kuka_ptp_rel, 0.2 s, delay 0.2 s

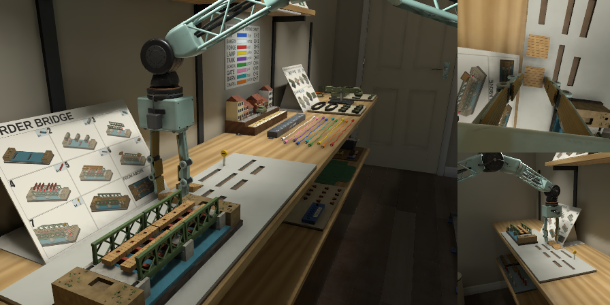R joints -14 65 53 0 62 105, 1042 241 54, -1 -1 -100, -100 2 1, 66. Torso joints 163. Camera 490 1019 430, 42 -86 -29, -90 -44 0

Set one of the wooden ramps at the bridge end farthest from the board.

PTP_REL {A1 0.01, A2 0.14, A3 0.31, A4 0.00, A5 -0.45, A6 -0.01}
